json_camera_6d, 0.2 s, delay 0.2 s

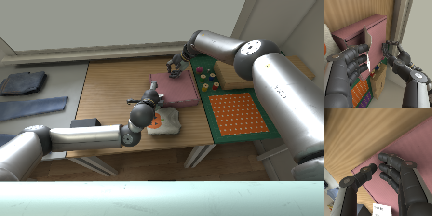R 55 -212 865, -41 31 86, 80 58 17, 2, tips 0 -11 145, 23 9 147, 0 9 147, -23 9 147. L -29 -71 684, 15 -41 90, 4 -91 -42, 41, tips 0 29 145, 23 -28 147, 0 -29 147, -23 -28 147. Base. Head 0 57. Camera 703, 0 -54 -84
{"right": {"position": [0.055, -0.212, 0.865], "rotation": [0.443, -0.757, 0.481, 0.798, 0.577, 0.173], "gripper": 0.002, "thumb": [0.000, -0.011, 0.145], "index": [0.023, 0.009, 0.147], "middle": [0.000, 0.009, 0.147], "ring": [-0.023, 0.009, 0.147]}, "left": {"position": [-0.029, -0.071, 0.684], "rotation": [-0.988, -0.097, 0.123, 0.037, -0.906, -0.422], "gripper": 0.041, "thumb": [0.000, 0.029, 0.145], "index": [0.023, -0.028, 0.147], "middle": [0.000, -0.029, 0.147], "ring": [-0.023, -0.028, 0.147]}, "base": [0.000, 0.000, 0.000], "head": [-0.001, 0.999]}

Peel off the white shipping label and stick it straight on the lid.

{"right": {"position": [0.055, -0.212, 0.865], "rotation": [0.443, -0.757, 0.481, 0.798, 0.577, 0.173], "gripper": 0.003, "thumb": [0.000, -0.012, 0.145], "index": [0.023, 0.009, 0.146], "middle": [0.000, 0.009, 0.147], "ring": [-0.023, 0.010, 0.147]}, "left": {"position": [-0.076, -0.064, 0.662], "rotation": [-0.979, -0.154, 0.136, 0.087, -0.910, -0.404], "gripper": 0.040, "thumb": [0.000, 0.029, 0.145], "index": [0.023, -0.028, 0.147], "middle": [0.000, -0.028, 0.147], "ring": [-0.023, -0.028, 0.147]}, "base": [0.000, 0.000, 0.000], "head": [-0.002, 0.999]}
